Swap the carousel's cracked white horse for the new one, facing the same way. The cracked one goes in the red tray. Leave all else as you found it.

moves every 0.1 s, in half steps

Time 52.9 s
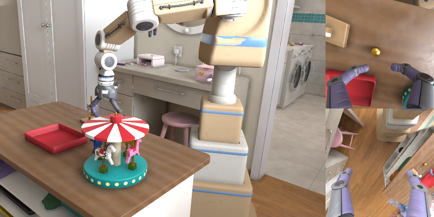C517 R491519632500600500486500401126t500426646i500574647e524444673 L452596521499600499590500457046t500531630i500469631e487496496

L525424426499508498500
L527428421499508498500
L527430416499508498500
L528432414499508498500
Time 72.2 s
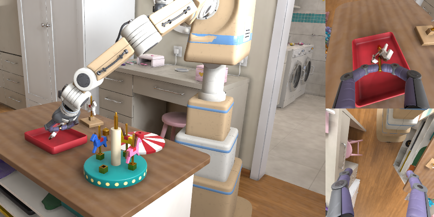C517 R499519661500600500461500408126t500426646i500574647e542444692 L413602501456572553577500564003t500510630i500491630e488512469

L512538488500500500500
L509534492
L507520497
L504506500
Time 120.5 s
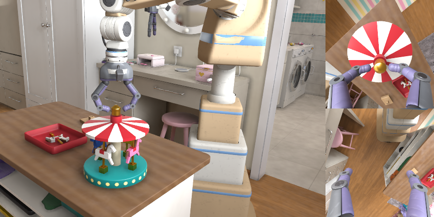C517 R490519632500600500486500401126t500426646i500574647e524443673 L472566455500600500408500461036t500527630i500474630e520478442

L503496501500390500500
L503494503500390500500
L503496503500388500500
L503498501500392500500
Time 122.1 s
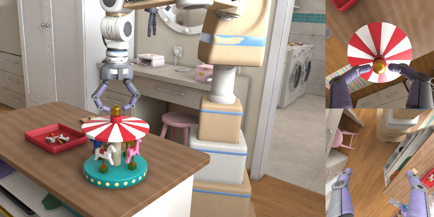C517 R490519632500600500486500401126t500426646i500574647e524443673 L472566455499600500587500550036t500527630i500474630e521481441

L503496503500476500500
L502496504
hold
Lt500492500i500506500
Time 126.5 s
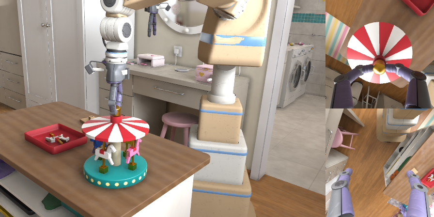C517 R490519632500600500486500401126t500426646i500574647e524443673 L471566455500600500503500600021t500518629i500480630e519475443

L505498502500486500500t500503500i500497500
L505496502500450500500t500505500i500496500
L504494500500410500500t500507500i500495500
L503494501500392500500t500506501
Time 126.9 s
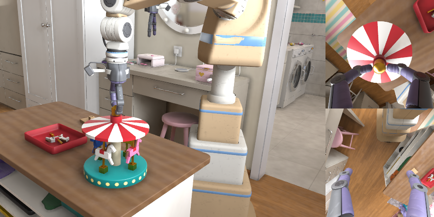C517 R490519632500600500486500401126t500426646i500574647e524443673 L472566455500600500458500591032t500524629i500476630e520476442

L503496501500388500500
L503496503500392500500t500501501i500499501
L503496503500390500500
L503496503500388500500
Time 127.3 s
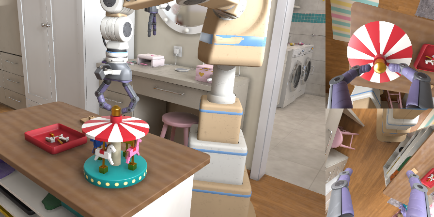C517 R490519632500600500486500401126t500426646i500574647e524443673 L472566455500600500409500541036t500527630i500474631e520477442

L503498501500390500500
L501496502500390500500
L503496501500390500500e496500502
L503496501500390500500
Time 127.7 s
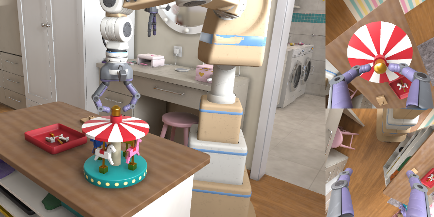C517 R490519632500600500486500401126t500426646i500574647e524443673 L472566455500600500412500453036t500526630i500474631e520478442

L503496501500390500500
L503498503500390500500
L502498504500390500500
L503496501500388500500e496502502
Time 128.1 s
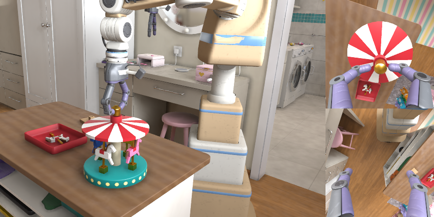C517 R490519632500600500486500401126t500426646i500574647e524443673 L472566455500600500465500406036t500526630i500474631e520480442

L503496501500390500500
L503496501500390500500
L503496501500390500500e496496502
L503496501501388502500
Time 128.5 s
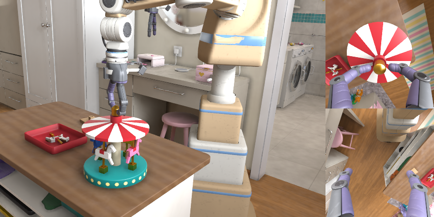C517 R490519632500600500486500401126t500426646i500574647e524443673 L472566455500600500553500415036t500526630i500474631e520480442

L502496504501390502500e497496503
L503498503500390500500
L503496501500390500500
L503496501500390500500
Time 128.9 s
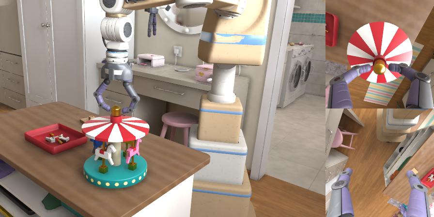C517 R490519632500600500486500401126t500426646i500574647e523443674 L472566455500600500598500481036t500526630i500474631e520480441

Re500500496 L503496501500388500500e495494504
L503498503500390500500
L503496501501398502500
L503496501500436500500
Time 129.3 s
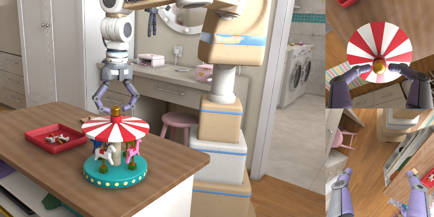C517 R490519632500600500486500401126t500426646i500574647e524443673 L472566455500600500584500554036t500526630i500474631e520480441

hold
hold
hold
Lt500488500i500512500
Lt500495499i500506498
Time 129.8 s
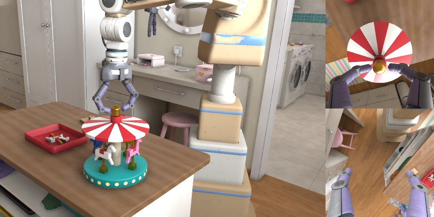C517 R490519632500600500486500401126t500426646i500574647e524443673 L472566455500600500582500558032t500524630i500475631e520480442

Lt500496500i500504500
Lt500502499i500504498
Lt500495497i500514494
Lt500489493i500522487
L503498503500524500500t500487492i500524485
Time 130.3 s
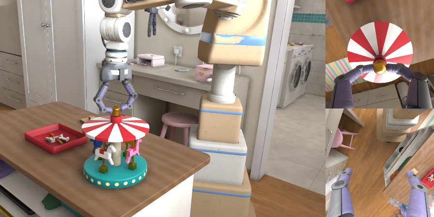C517 R490519632500600500486500401126t500426646i500574647e524443673 L471566455500600500582500558021t500520629i500482630e520480442

L504498505500568500500t500486493i500524486
L506498504500600500500e497492503
L505498502500610500500
L503498503500612500500
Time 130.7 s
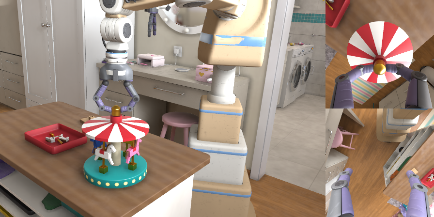C517 R490519632500600500485500401126t500426646i500574647e524443673 L471567455500600500600500498020t500519628i500482629e520479442

L503498503500612500500
L503498503500614500500
L503498503498614501500
L503498503498612501500e493492505
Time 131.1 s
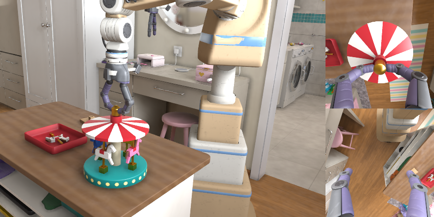C517 R490519632500600500486500401126t500426646i500574647e524443673 L471567455499600500567500426020t500519628i500482630e520479442

L503498503500612500500
L503498503499612498500
L503498503498614501500
L503498503498610501500e495492504
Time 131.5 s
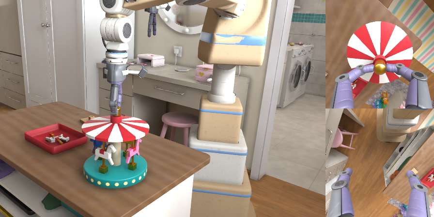C517 R490519632500600500486500401126t500426646i500574647e524443673 L472567455500600500500500400020t500519628i500483630e520478442

L503498503500612500500
L503498503500614500500
L503498503498612501500
L502498504498612501500e493490505
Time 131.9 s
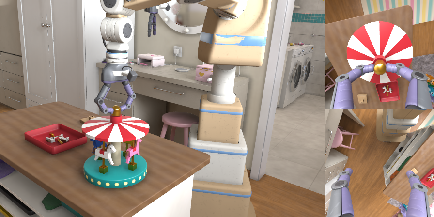C517 R490519632500600500486500401126t500426646i500574647e524443673 L472567455499600500420500440020t500519628i500483630e520476442

L502498504500612500500
L502498504500612500500
L502498504498614501500
L502498504498614501500
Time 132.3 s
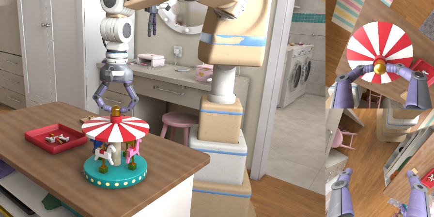C517 R490519632500600500486500401126t500426646i500574647e524443673 L472567455500600500402500518020t500519628i500483630e519475442

L502498504500612500500
L502498506500612500500e499508498
L504498505500612500500
L504498505500612500500
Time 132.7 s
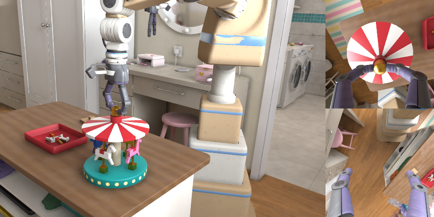C517 R490519632500600500486500401126t500426646i500574647e524443673 L472567455500600500439500579020t500519628i500482630e519476442

L504498505500610500500
L504498505500586500500
L504498505500544500500
hold
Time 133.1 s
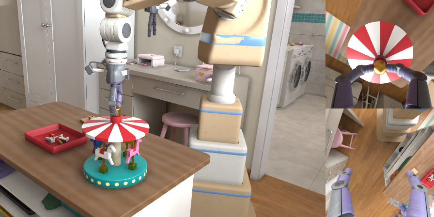C517 R490519632500600500486500401126t500426646i500574647e524443674 L471567455500600500504500600020t500519628i500482630e519475443

hold
Lt500490495i500519490
L504498505501496502500t500496499i500507498
L504498505501494502500t500501500i500499500
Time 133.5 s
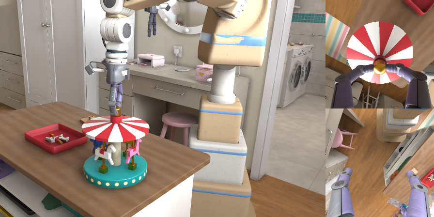C517 R490519632500600500486500401126t500426646i500574647e524443674 L471567455499600500504500600021t500519629i500481630e519475442

L504498505500486500500t500503500i500498500
L503496503500450500500t500506501i500497500
L503494503500410500500t500508502i500494500e498498501
L503494503500392500500t500505501i500494500
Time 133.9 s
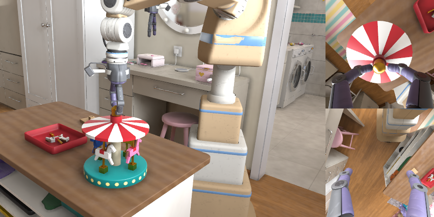C517 R490519632500600500486500401126t500426646i500574647e524443673 L472566455500600500460500592033t500526630i500476631e520475442

L503494503500392500500t500502500
L503496501500388500500i500499500
L503496501500388500500
L503496501500390500500
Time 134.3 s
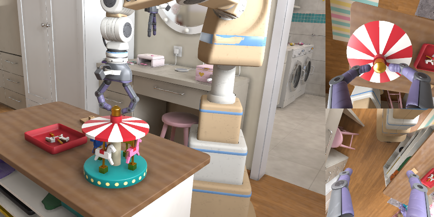C517 R490519632500600500486500401126t500426646i500574647e524443673 L472566455500600500405500533036t500527630i500474631e520477442

L503496503500390500500e496502502
L503498503500388500500
L501496502500388500500
L503496501500390500500
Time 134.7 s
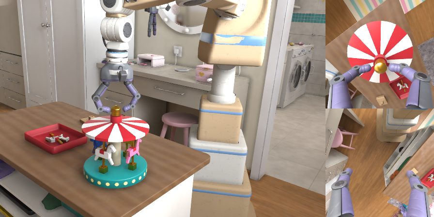C517 R490519632500600500486500401126t500426646i500574647e524443673 L472566455500600500412500453036t500527630i500474631e520478442

L503496501500390500500e495500504
L503498503500390500500
L502496504500390500500
L503496501500390500500
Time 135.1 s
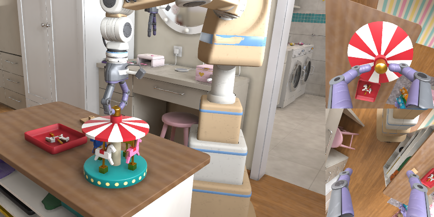C517 R490519632500600500486500401126t500426646i500574647e524443673 L472566455500600500475500403036t500527630i500474631e520479442

L503496501500392500500
L503496501500390500500
L503496501501388502500e499498503
L503498501501388502500
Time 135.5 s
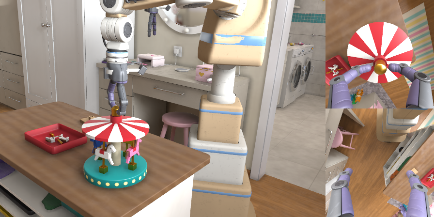C517 R490519632500600500486500401126t500426646i500574647e524443673 L472566455499600500553500415036t500527630i500474631e520480442

L503496501500390500500
L503496501500390500500
L503496503500390500500e497496503
L503496503500390500500
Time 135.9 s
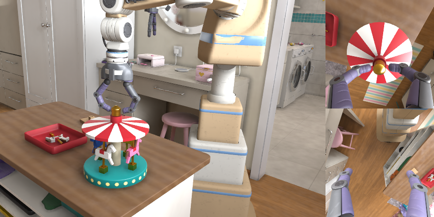C517 R490519632500600500485500401126t500426646i500574647e524443673 L472566455500600500598500482036t500527630i500474631e520480442

L503496501501390502500
L503498501501390502500
L503496501500398500500
L503496503500436500500
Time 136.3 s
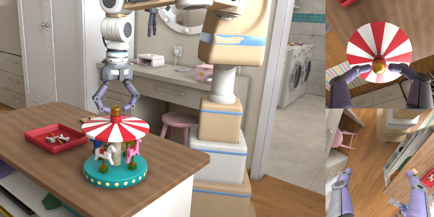C517 R490519632500600500486500401126t500426646i500574647e524443673 L472566455500600500584500555036t500527630i500474631e520481441

L502496504500478500500
Le494494502
L503496501
hold
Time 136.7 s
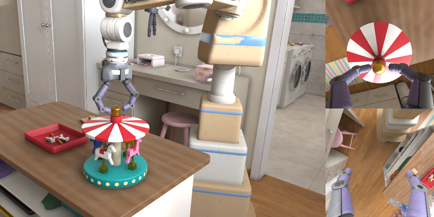C517 R490519632500600500486500401126t500426646i500574647e524443673 L472566455500600500581500558036t500527630i500474631e520480442

Lt500494501i500506500
Lt500497500i500502499
Lt500494498i500510496
Lt500492500i500505500
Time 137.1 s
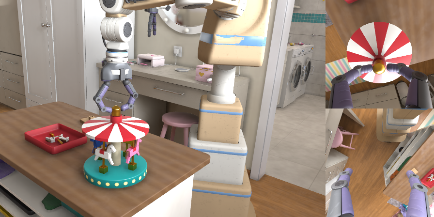C517 R490519632500600500486500401126t500426646i500574647e524443673 L472566455500600500581500558026t500522629i500479629e520480442

Lt500494501i500500501
Lt500499499i500508497
Lt500495495i500518490
Lt500490492i500524485
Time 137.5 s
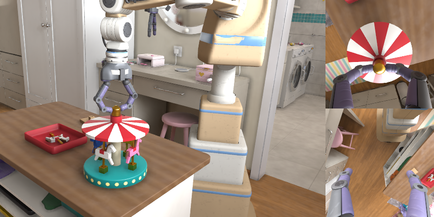C517 R490519632500600500486500401126t500426646i500574647e524443673 L471566455500600500581500558022t500519628i500481629e520480442

L503498503500508500500i500522487
L506498504500546500500t500486493i500523487
L506500504500588500500t500487494i500523488
L503500503500608500500
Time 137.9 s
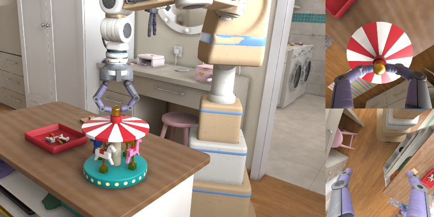C517 R490519632500600500486500401126t500426646i500574647e524443674 L472567455500600500598500518020t500518628i500481629e520480442

L503498503500612500500e494492507
L503500503498610501500
L503500503498614501500
L503500503500614500500
